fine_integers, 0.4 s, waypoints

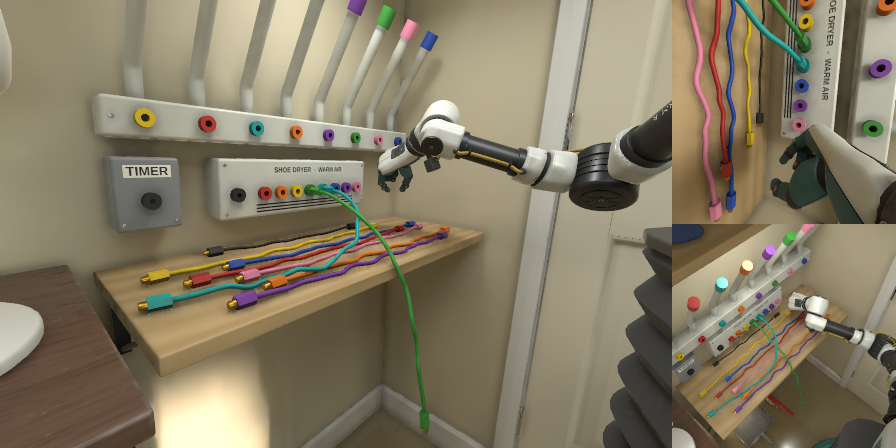R 511 -595 902, 6 -70 -71, 98 16 -8, 12, tips 15 28 124, 15 66 126, 6 43 74, -10 40 66, -21 39 59. Base. Camera 328 266 979, 37 -91 -20, -92 -38 3
51083,-59514,90172,15843,19333,-7337,1205,1510,2773,12421,1533,6609,12555,616,4347,7378,-1000,4037,6565,-2133,3884,5946,0,0,0

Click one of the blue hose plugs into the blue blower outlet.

48606,-66368,85063,19915,14870,-10679,1181,1497,2786,12421,1521,6616,12561,605,4358,7401,-1006,4039,6557,-2105,3888,5949,-6,3,-1
